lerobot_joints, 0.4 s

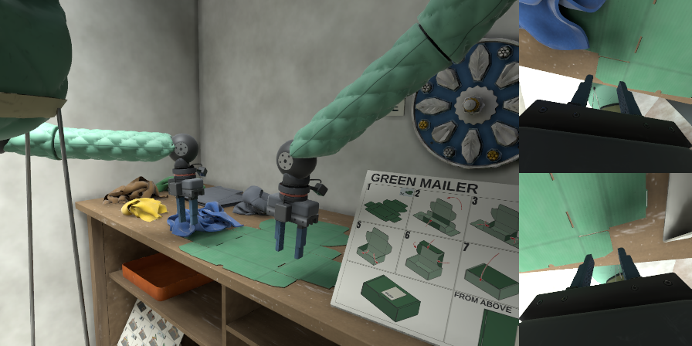R joints 84 71 -133 121 57 -47 91, 481 -410 83, 3 6 -100, -46 -88 -7, 44. L joints 50 20 -81 95 55 -84 45, 648 -83 83, -3 -6 -100, -46 -88 7, 44. Torso joints 937. Base. Camera -293 -523 379, 96 23 -15, 23 -97 1
{"right_j1.pos": 83.7, "right_j2.pos": 70.7, "right_j3.pos": -132.8, "right_j4.pos": 121.3, "right_j5.pos": 57.0, "right_j6.pos": -47.3, "right_j7.pos": 91.0, "right_grip.pos": 40, "left_j1.pos": 50.0, "left_j2.pos": 20.4, "left_j3.pos": -80.8, "left_j4.pos": 95.0, "left_j5.pos": 55.2, "left_j6.pos": -84.4, "left_j7.pos": 44.5, "left_grip.pos": 40, "t1.pos": 936.8, "forward.pos": 0.0, "left.pos": 0.0, "turn_left.pos": 0.0}

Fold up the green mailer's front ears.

{"right_j1.pos": 71.4, "right_j2.pos": 68.9, "right_j3.pos": -123.2, "right_j4.pos": 116.8, "right_j5.pos": 54.1, "right_j6.pos": -47.0, "right_j7.pos": 90.5, "right_grip.pos": 40, "left_j1.pos": 48.1, "left_j2.pos": 19.6, "left_j3.pos": -82.0, "left_j4.pos": 90.6, "left_j5.pos": 53.4, "left_j6.pos": -80.7, "left_j7.pos": 42.5, "left_grip.pos": 40, "t1.pos": 935.9, "forward.pos": 0.0, "left.pos": 0.1, "turn_left.pos": 0.0}
